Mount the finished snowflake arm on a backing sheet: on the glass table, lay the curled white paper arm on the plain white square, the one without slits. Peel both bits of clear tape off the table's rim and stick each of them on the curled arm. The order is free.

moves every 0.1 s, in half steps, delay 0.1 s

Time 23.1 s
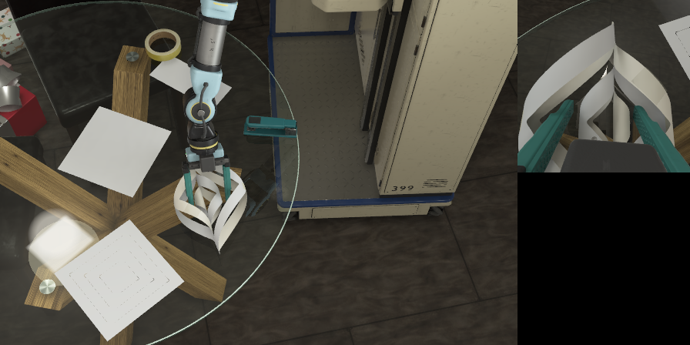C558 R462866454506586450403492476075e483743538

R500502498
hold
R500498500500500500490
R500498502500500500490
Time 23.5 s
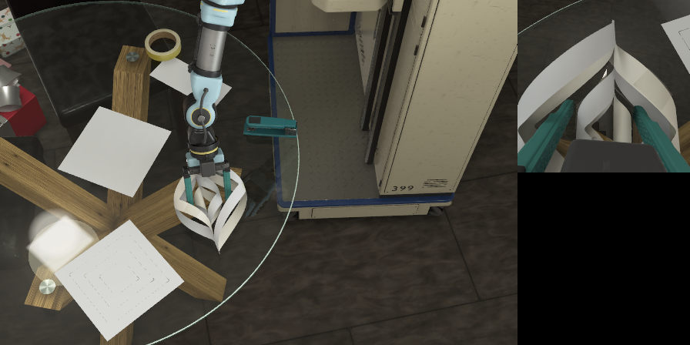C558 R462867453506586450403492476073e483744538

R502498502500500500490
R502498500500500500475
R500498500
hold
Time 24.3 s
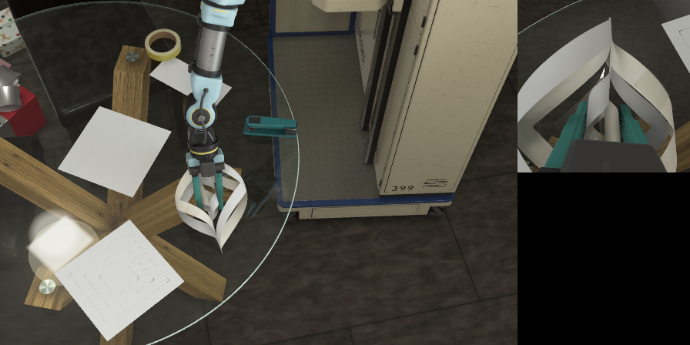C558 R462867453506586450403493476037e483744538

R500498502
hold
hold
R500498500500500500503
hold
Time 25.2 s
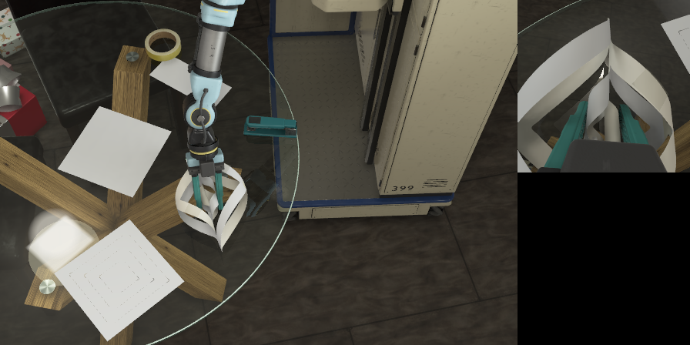C558 R462867453506586450403493476037e483744538

hold
hold
R500498500500500500503
hold
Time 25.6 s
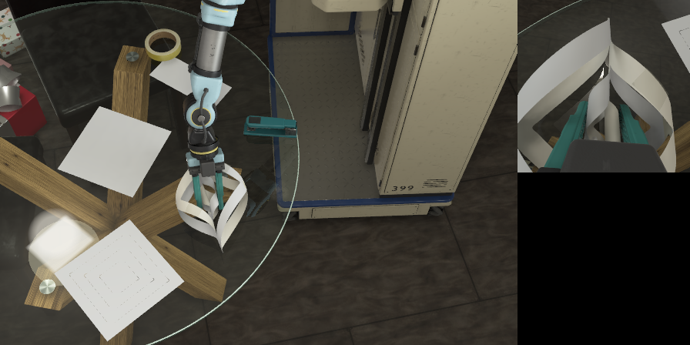C558 R462867453506586450403493476037e483744538

hold
R500498502500500500497
hold
R500482500
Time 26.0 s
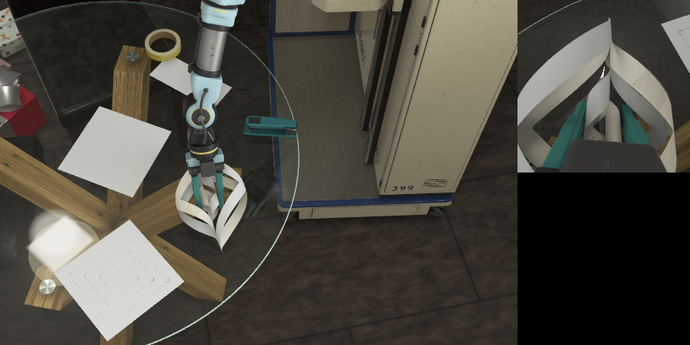C558 R462867453506586450403493476037e483744538

R502462500e512476510
R502440500500498500500
R498424502
R496422504500498500503
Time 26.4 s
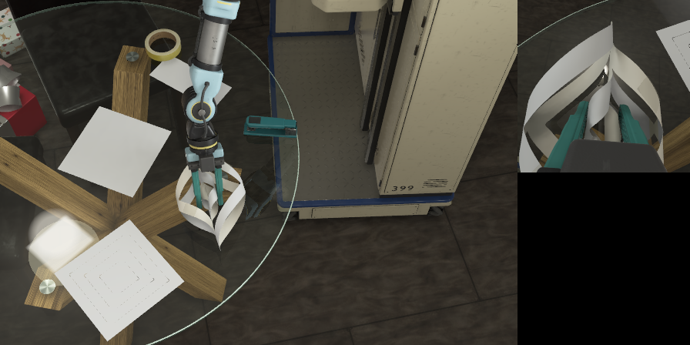C558 R462857453507586450403493475037e488736540

R488430510500498500500
R474446520500498500497
R458462534500498500500e488482532
R442480548500496500500
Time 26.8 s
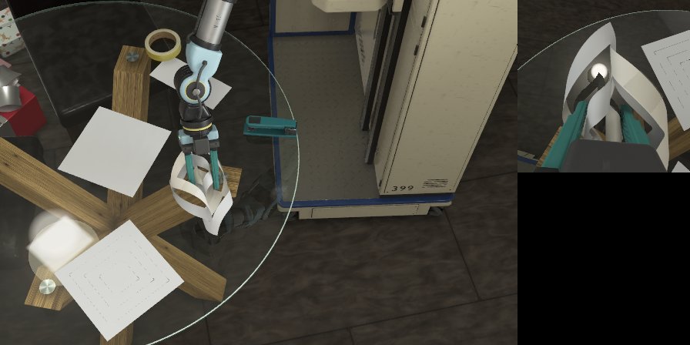C558 R458844457507586450404493474037e490730545

R430494558
R424502563500496500500
R420504565
R422506565500496500503e454516540
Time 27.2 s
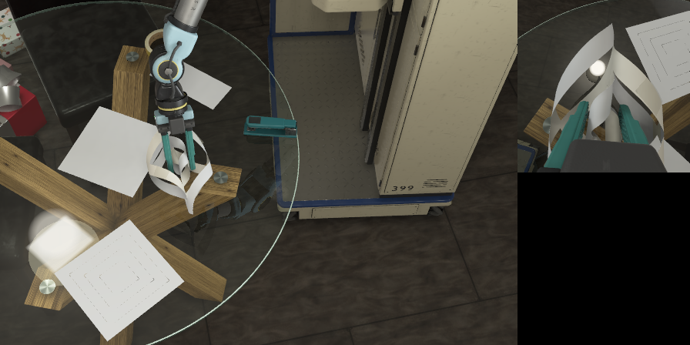C558 R443843469508586450405492471037e482731552

R422504565
R420504565498496500500e466520526
R422504565500496500497e470522518
R428504561500496500500e470522520
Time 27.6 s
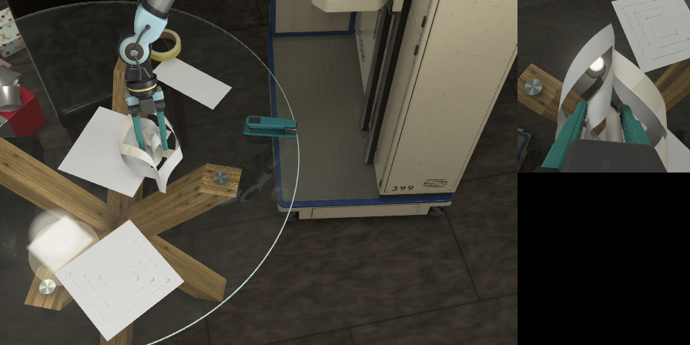C558 R428844481510586450405492469040e476734558

R434504554e468524524
R446502544
R462500532500498500500
R480500518
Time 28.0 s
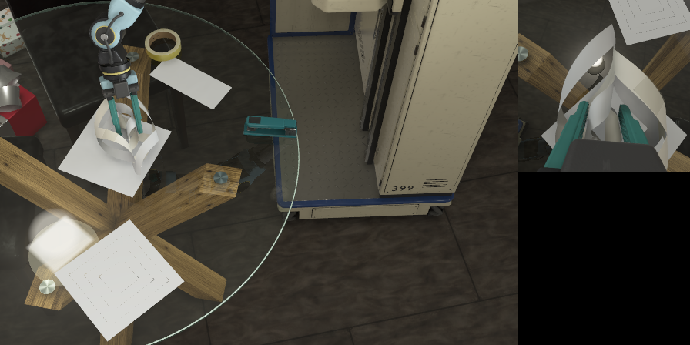C558 R412845494511586451406493467038e468740563

R494500508500500500503
R500498502
R500498500500500500497
hold
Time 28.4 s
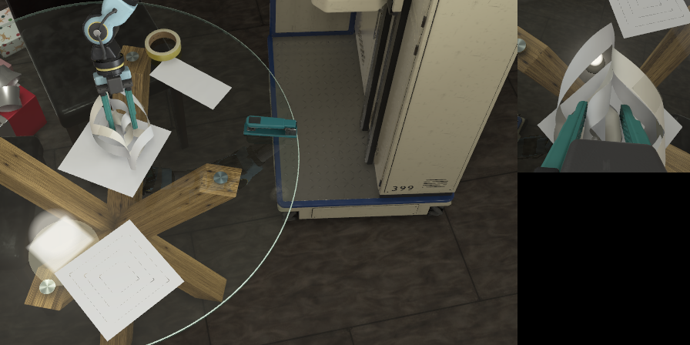C558 R410845495511586451406493466041e468740563

hold
hold
hold
hold
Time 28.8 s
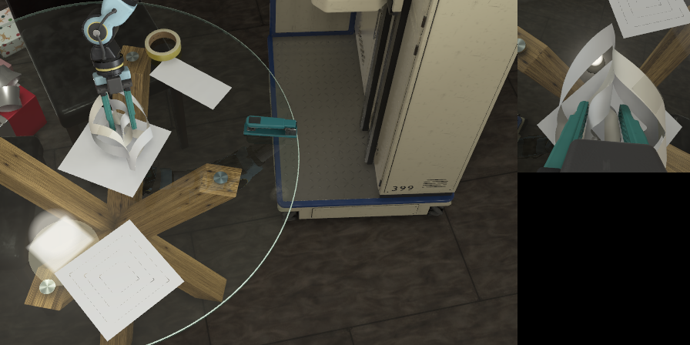C558 R410845495511586451406493466038e468741563

R502498502500500500503
hold
hold
R500498500500500502497
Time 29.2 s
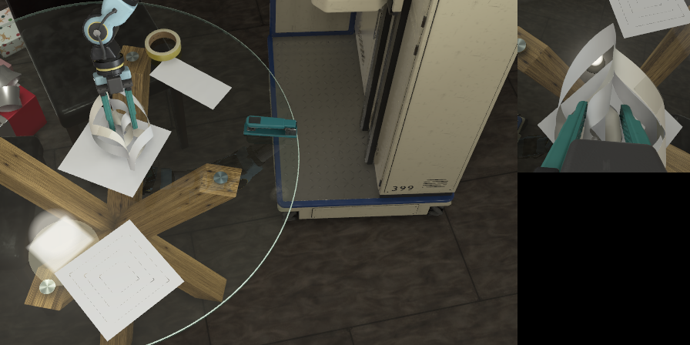C558 R411845495511586451406493466041e468740563

hold
R502498500500500500500
hold
hold
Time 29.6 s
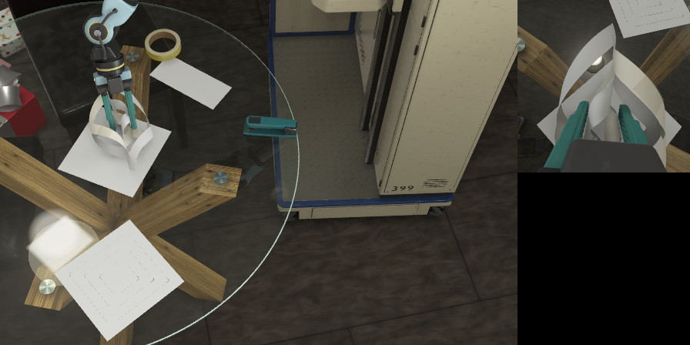C558 R411845495511586451406492466038e468740563

hold
R500498500500500500503
hold
R500508502
R502526502500500500497
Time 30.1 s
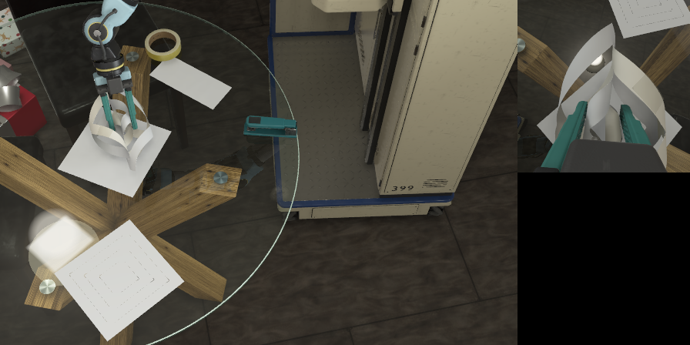C558 R410846495511586451406492466041e468741563

R500542500
R498548498
R494548498
R488540496
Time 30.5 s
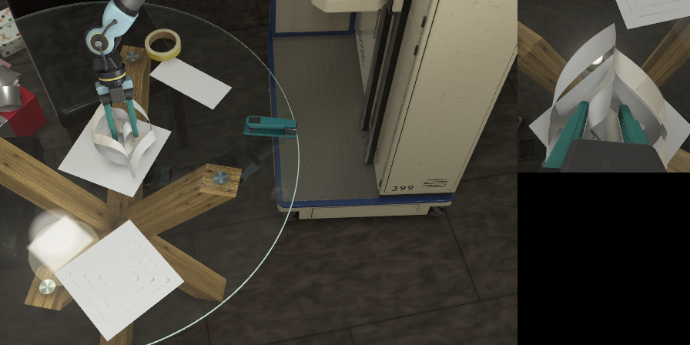C558 R410855495511586451406493466038e465745562

R482532494e480534498
R480530492500500500503
R480528492
R484526492
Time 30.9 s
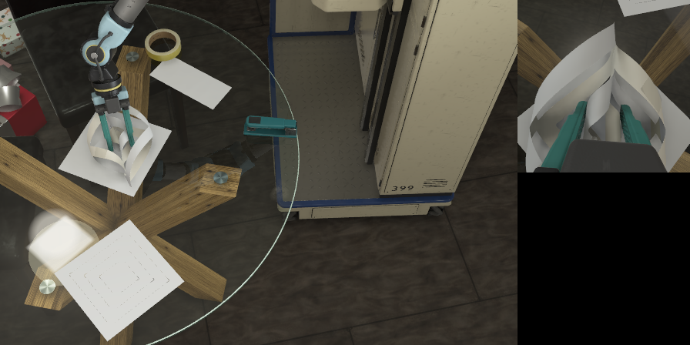C558 R406863493511586451406493466041e461753561

R486516496500502502497
R494506498
hold
hold
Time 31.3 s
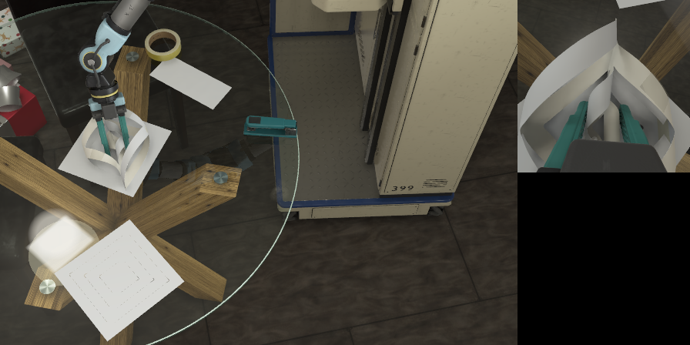C558 R404866492510587451406492467038e459758559

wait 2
R500498502498500500534
R500496502
hold
R502496500
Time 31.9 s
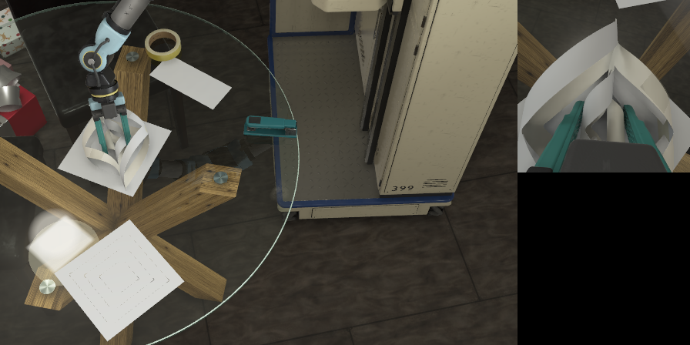C558 R403866493510586450406492467056e459758560

R502496502
R500492504
R498478512
R496462520
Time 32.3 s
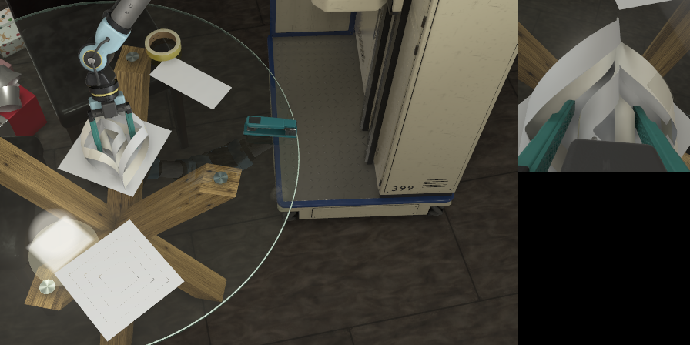C558 R403865493511586450406492467072e460756560

R494448528
R494440534
R498438536
R508438538
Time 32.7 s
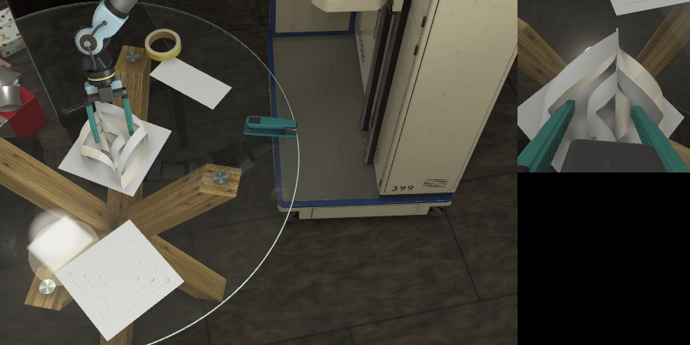C558 R402853500510586450406492467072e463747564

R526438538
R542438538
R550446536
R546454532
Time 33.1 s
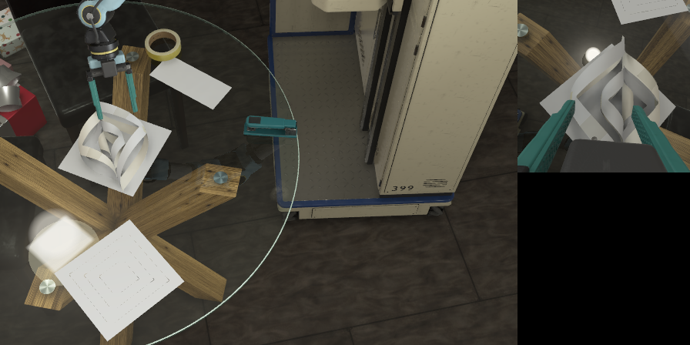C558 R409841508510586450406492467072e470733570

R538464524
R526474518
R514486510
Re500500506
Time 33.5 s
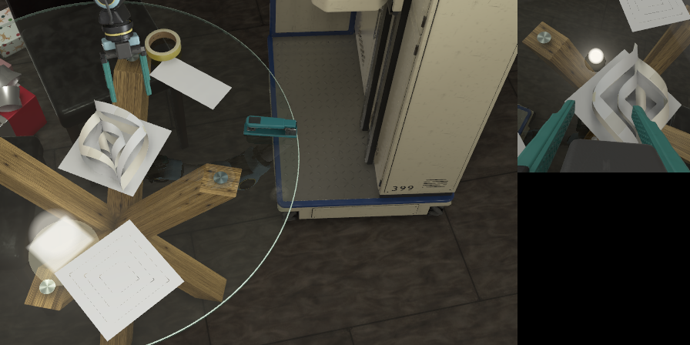C558 R415834512510586450406492467072e475727572

hold
hold
hold
hold
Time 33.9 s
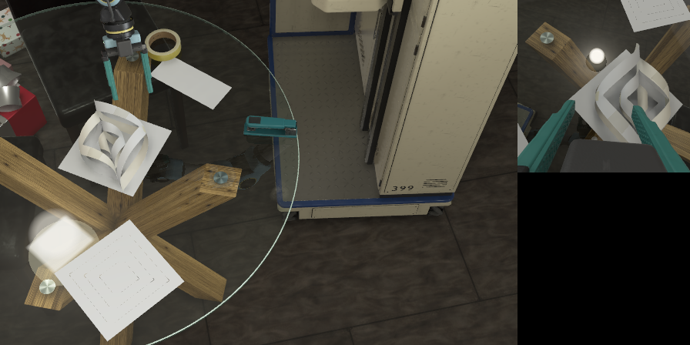C558 R416834513510586450406492467072e475727573

hold
hold
hold
hold
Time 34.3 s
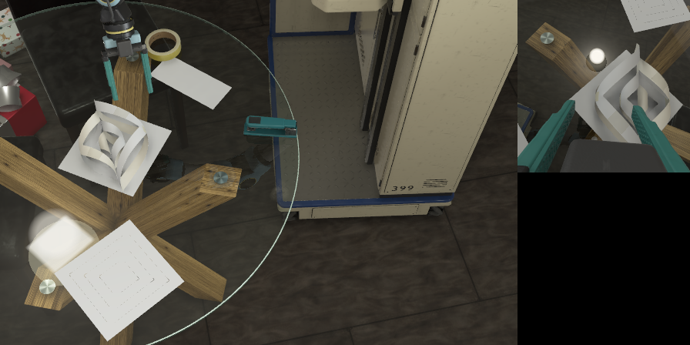C558 R416834512511586450406492467072e475727573

hold
hold
hold
hold
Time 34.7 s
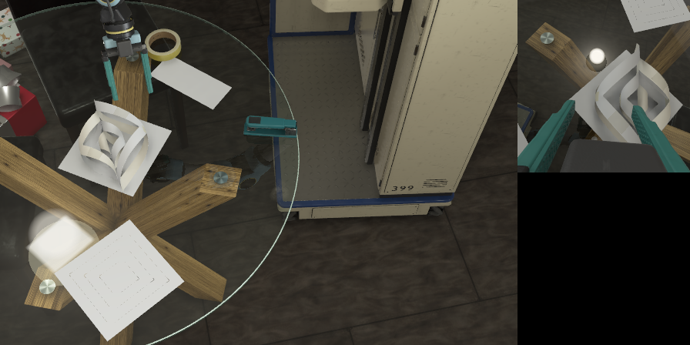C558 R416834512511586450406492467072e475727573

done
